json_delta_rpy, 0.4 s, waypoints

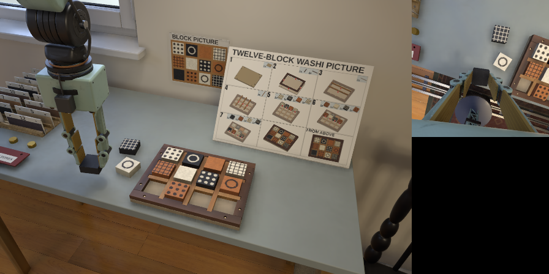R 682 120 91, 0 2 -100, 19 -98 -2, 49. Camera 193 -326 614, 77 22 -60, 30 -96 3

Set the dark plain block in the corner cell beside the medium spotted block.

{"arm": {"position": {"x": 5.8, "y": -117.8, "z": -1.3}, "rotation": {"roll": -1.6, "pitch": -0.2, "yaw": -7.7}, "grip": 0.22}}
